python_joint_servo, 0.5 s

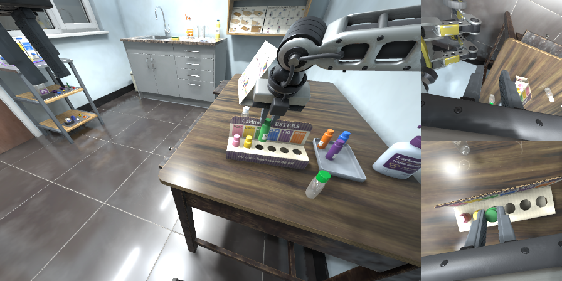R joints 118 25 -108 96 -89 74 -108, 521 -80 152, 43 -1 -90, -2 -100 0, 18. L joints 143 67 -100 101 -47 114 -44, 316 298 313, -3 -26 -97, 100 -2 -2, 26. Torso joints 240. Base. Camera 124 15 374, 77 14 -63, 18 -98 0
right.servo_j([2.062, 0.440, -1.883, 1.683, -1.559, 1.286, -1.884])
right.gripper.move(0.018)
left.servo_j([2.500, 1.178, -1.753, 1.755, -0.813, 1.996, -0.766])
left.gripper.move(0.026)
torso.move(0.240)
base.move(0.000, 0.000, 0.000)

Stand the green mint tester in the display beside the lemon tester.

right.servo_j([2.023, 0.436, -1.903, 1.701, -1.602, 1.250, -1.863])
right.gripper.move(0.012)
